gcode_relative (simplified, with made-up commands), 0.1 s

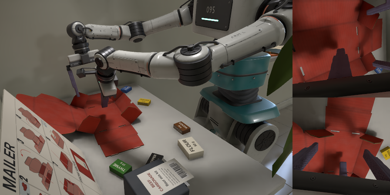R 569 -212 899, -13 19 -97, -99 -12 11, 128. L 536 -126 862, 5 -48 -88, 10 -87 48, 0. Base. Camera 604 661 1256, -28 -86 -43, -95 32 -2

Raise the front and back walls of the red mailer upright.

T1 G91 G1 X2.6 Y-1.4 Z-0.8
T2 G91 G1 X0.6 Y-1.3 Z-5.0
